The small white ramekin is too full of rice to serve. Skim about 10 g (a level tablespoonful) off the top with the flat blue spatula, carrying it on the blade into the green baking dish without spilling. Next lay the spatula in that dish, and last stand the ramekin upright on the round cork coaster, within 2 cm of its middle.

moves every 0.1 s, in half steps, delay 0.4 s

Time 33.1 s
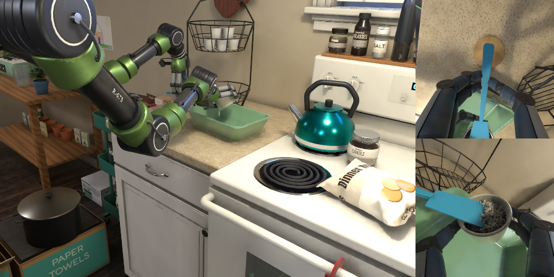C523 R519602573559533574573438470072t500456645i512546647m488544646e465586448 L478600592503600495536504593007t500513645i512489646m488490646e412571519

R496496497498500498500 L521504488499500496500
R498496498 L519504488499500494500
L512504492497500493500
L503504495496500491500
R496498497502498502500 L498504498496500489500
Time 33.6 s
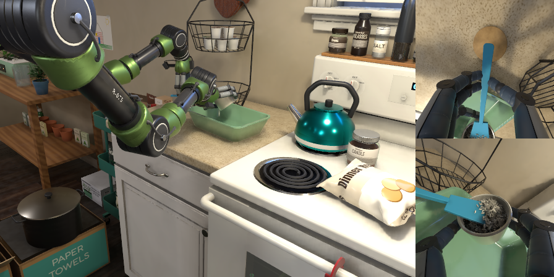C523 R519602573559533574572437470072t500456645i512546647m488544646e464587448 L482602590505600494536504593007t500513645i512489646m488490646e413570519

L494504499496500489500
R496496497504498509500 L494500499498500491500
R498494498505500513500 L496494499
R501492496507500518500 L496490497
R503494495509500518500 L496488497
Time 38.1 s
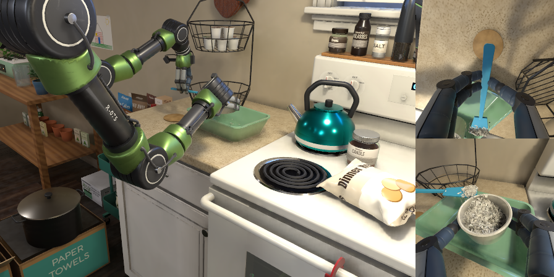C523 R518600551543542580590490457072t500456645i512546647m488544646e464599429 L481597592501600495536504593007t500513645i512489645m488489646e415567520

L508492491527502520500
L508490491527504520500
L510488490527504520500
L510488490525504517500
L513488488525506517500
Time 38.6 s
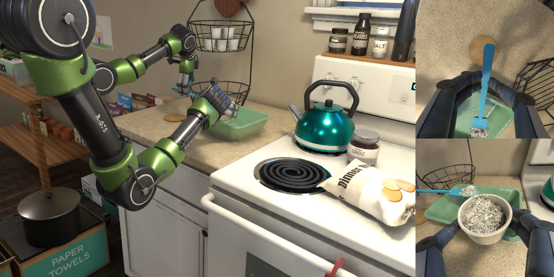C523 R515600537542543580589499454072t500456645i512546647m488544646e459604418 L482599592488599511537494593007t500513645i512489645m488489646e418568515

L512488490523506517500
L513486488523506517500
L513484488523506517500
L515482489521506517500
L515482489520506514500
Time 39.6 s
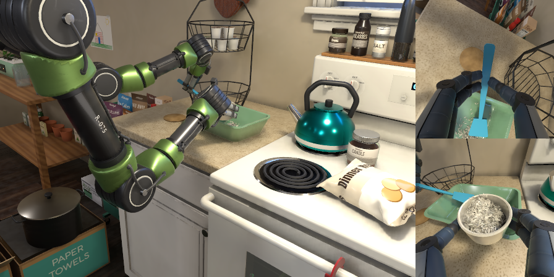C523 R516600537542542580589499454072t500456645i512546647m488544646e459604418 L488594589467584544547475584007t500513645i512489645m488489646e425568505

hold
hold
hold
hold
hold
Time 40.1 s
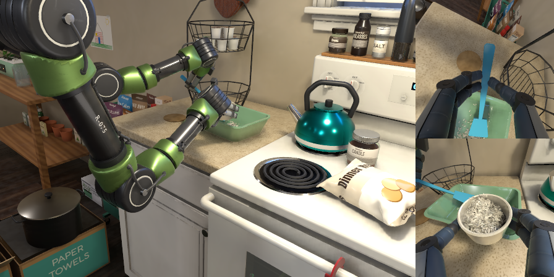C523 R516600537542542580589499454072t500456645i512546647m488544646e459604418 L489591589464578551552471581007t500513645i512489645m488489646e426568503

hold
R496498499 L494498499
hold
hold
L496498499
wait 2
L507504493495504497500
L518514483489508492500
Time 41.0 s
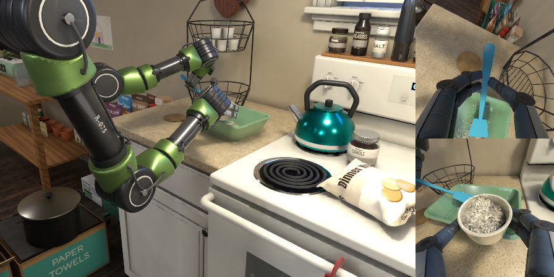C523 R515600537542542580589499454072t500456645i512546647m488544646e459604418 L489591589463577552552471580007t500513645i512489645m488489646e426568503

L537528471482514486500
L551540459475518481500
L561546453470520478500
L561550453468522477500
L551548461474518478500
L536546473479514481500
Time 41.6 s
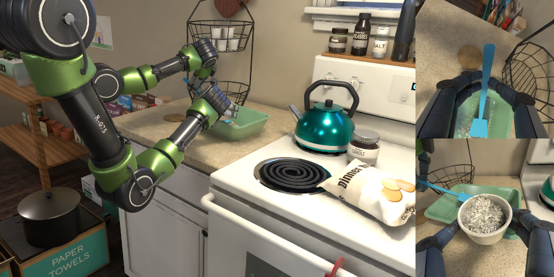C523 R515600537542542580589499454072t500456645i512546647m488544646e459604418 L494596585471583547555474579007t500513645i512489645m488489646e426569503

L519542488484510487500
L505536497490506490500
L498530502493504493500
L496524501
L496516499
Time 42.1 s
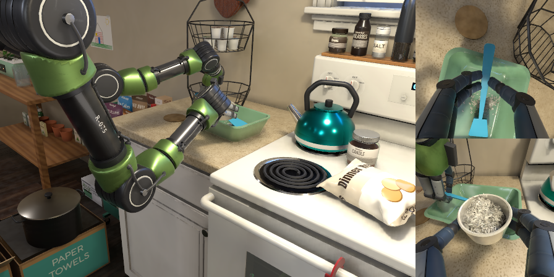C523 R515600537542542580589500454072t500456645i512546647m488544646e459604418 L505606578488593534561480576007t500513645i512489645m488489646e426569503

L498512500498500498500
L498506498
Lt500481491i500516493m500518492
L496498497500500500500t500493498i500505498m500506498
Lt500501500i500499500m500499500
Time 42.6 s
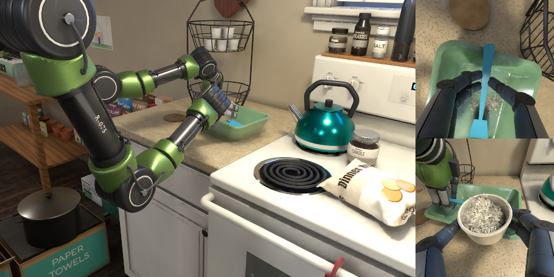C523 R515600537542542580589499454072t500456645i512546647m488544646e459604418 L505611578491595531562481576007t500513645i512489645m488489646e424570504

Lt500502500i500498500m500498500
Lt500503500i500497500m500497500
Lt500504500i500497500m500496500
Lt500506500i500493500m500492500
L498498500
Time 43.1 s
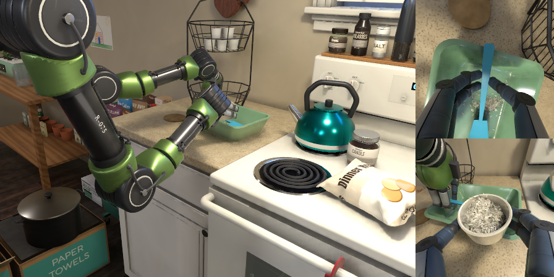C523 R515600537542542580589499454072t500456645i512546647m488544646e459604418 L505612578491595531562481576011t500515645i512487646m488487647e424570504

hold
hold
hold
hold
Li500500501
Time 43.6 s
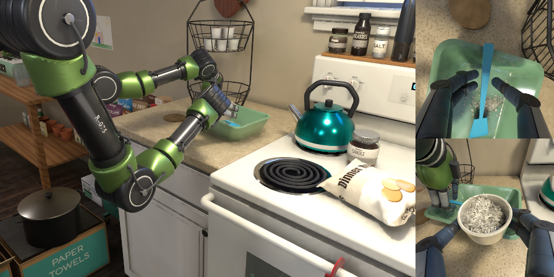C523 R515600537542542580589499454072t500456645i512546647m488544646e459604418 L505612578491595531562481576025t500522645i512480646m488479647e424570504

hold
L497490495
L497480493
R495490503502500498500 L500464488
R493480507505500497500 L501448486
R485460515509500496500 L495434487502498498500
R476440526513500495500 L483430494503496496500
R466422538518500491500 L456432514506490493500
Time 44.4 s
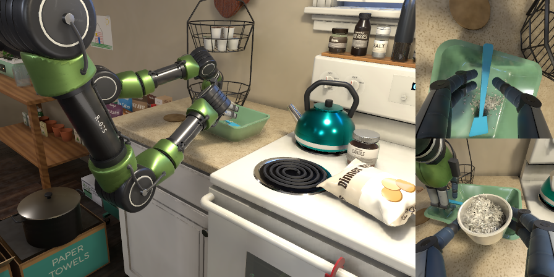C523 R515600537542542580589499454072t500456645i512546647m488544646e459604418 L505610577491595531562481576026t500522645i512479647m488479647e424570503

R457412550522500490500 L427436536507484487500
R449412561522500490500 L403440556509478486500
R442418572524498493500 L392442568509476487500
R436432581521498496500 L389442575506474491500
R435450587516498499500 L392442580503472495500
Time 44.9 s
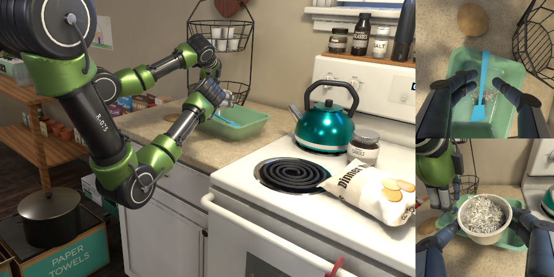C523 R511589543544533584589500454072t500456645i512546647m488544646e459603421 L500596578494594533558477578026t500522645i512479647m488479647e422573503

R433472590512500500500 L399440585500472498500
R432492594508500502500 L406438591497470504500
R432516592503498505500 L413438595492472509500
R433534590497498505500 L419436596489472512500
R434554584493498507500 L432442584487476512500
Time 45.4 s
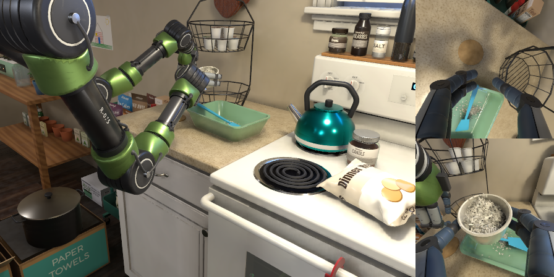C523 R499576561544520588589504454072t500456645i512546647m488544646e457599431 L479585594494593535541470586026t500522645i512479647m488479647e414576510

R435566579489500506500 L448450567489480512500
R437576569487500505500 L467466540492488509500
R439584561485500505500
R439592551483498505500 L495492503
R441596541481498504500
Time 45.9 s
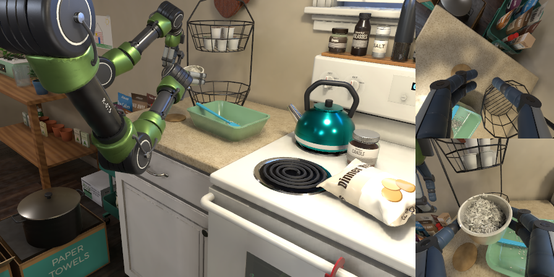C523 R486583580543523587589506455072t500456645i512546647m488544646e454594442 L463573612482595526526479594026t500522645i512479647m488479647e415562524

R447594532481498504500
R452588523481500502500
R462572515484500501500
R470552508487500502500
R483532503
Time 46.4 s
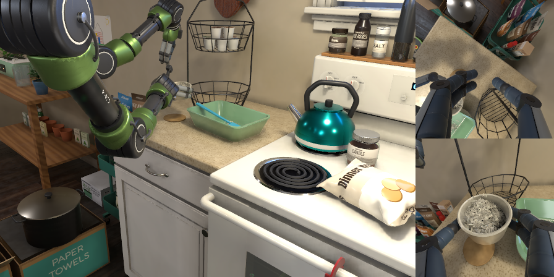C523 R474602591542535584589503455072t500456645i512546647m488544646e450588451 L461571615479595524524481595026t500522645i512479647m488479647e415558527

hold
hold
hold
R499496496
hold
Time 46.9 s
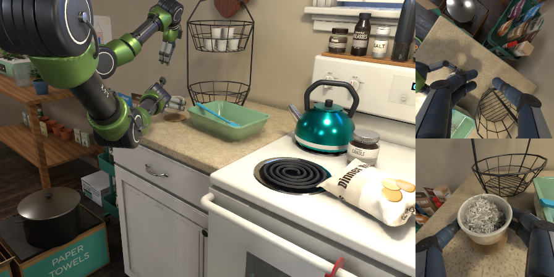C523 R468614594541542581589500454072t500456645i512546647m488544646e448585455 L461571615479595524524481595026t500522645i512479647m488479647e415558527

hold
R501494494 L501496494
R501494494
hold
hold
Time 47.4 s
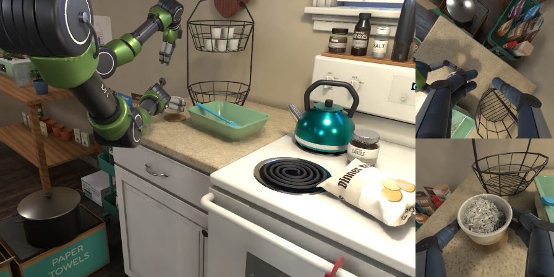C523 R468614594541542581589500454072t500456645i512546647m488544646e448585455 L461571615479595524524481595026t500522645i512479647m488479647e415558527

hold
R499504496
R499512496
R501522496498500500500
R501528496
R503528496
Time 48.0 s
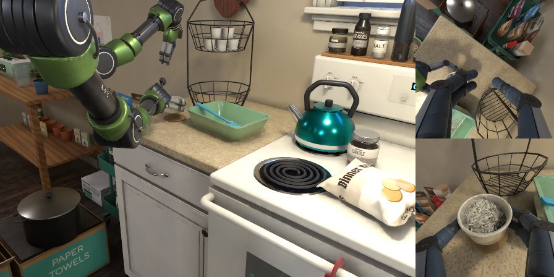C523 R468614594541542581589500454072t500456645i512546647m488544646e448585454 L462571615479595524524481595026t500522645i512479647m488479647e415558527

R501522496
R501514496
R499508496
hold
R499500496t500523496i500480498m500481498
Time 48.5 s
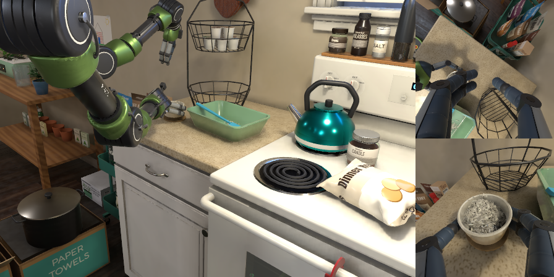C523 R468619594541543580589500454072t500456645i512546647m488544646e449584455 L462571615479595524524481595026t500522645i512479647m488479647e415558527

Rt500508500i500493500m500494500
Rt500499500i500501500m500501500
Rt500498500i500502500m500502500
Rt500497500i500503500m500503500
Rt500497500i500504500m500504500
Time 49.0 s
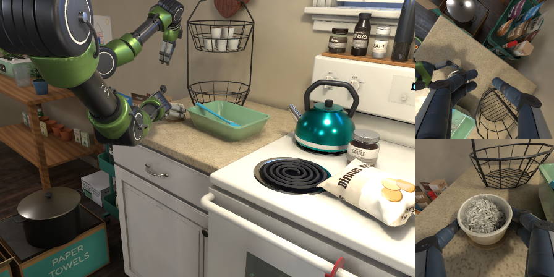C523 R468621594541543580589500454073t500455645i512547647m488545647e449584456 L462571615479595524524481595026t500522645i512479647m488479647e415558527

Rt500487500i500511500m500511500
Rt500485500i500512500m500513500
Rt500489500i500508500
hold
hold
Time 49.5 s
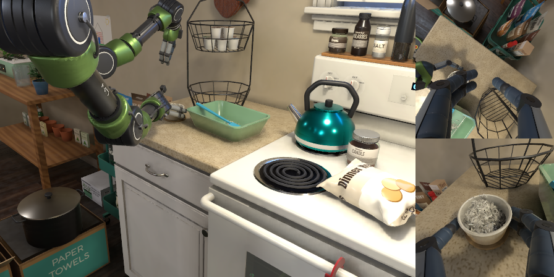C523 R468621594541543581589500454086t500449645i512553647m488551647e449584456 L462571615479595524524481595026t500522645i512479647m488479647e415558527

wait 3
R498492491
R495488485
R489480473
R483470464
R477458452
R474448446
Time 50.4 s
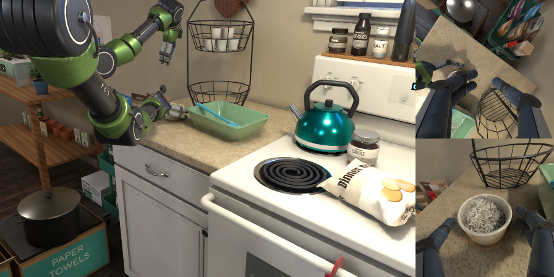C523 R468621594541543580589500454105t500438645i512561647m488561647e449584455 L462571615479595524524481595026t500522645i512479647m488479647e415558527

R472436439
R470426437
R472418439
R472416445
R480426457
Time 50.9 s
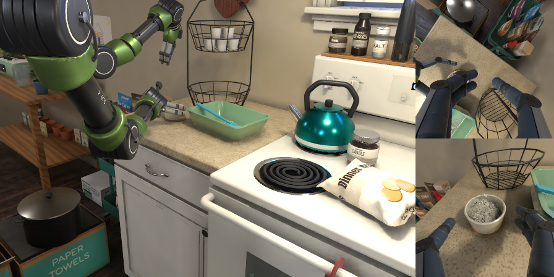C523 R464614586541543581589500455105t500438645i512561647m488561647e446593445 L462571615479595524524481595026t500522645i512479647m488479647e415558527

R486442469
R492466480
hold
hold
hold
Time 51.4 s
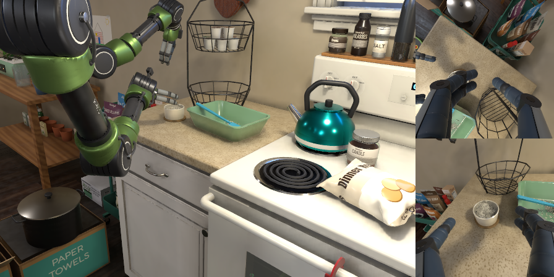C523 R459598575541543581589500455105t500438645i512561647m488561647e444597438 L462571615479595524524481595026t500522645i512479647m488479647e415558527

hold
hold
hold
hold
hold
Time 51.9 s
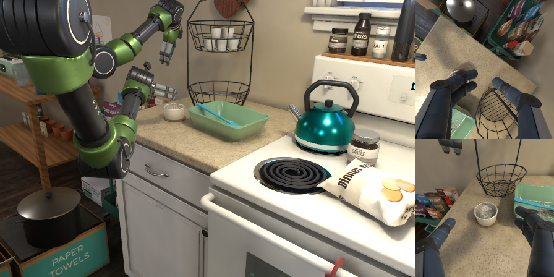C523 R458595573541543580589500454105t500438645i512561647m488561647e443597438 L462571615479595524524481595026t500522645i512479647m488479647e415558527

hold
hold
hold
hold
hold
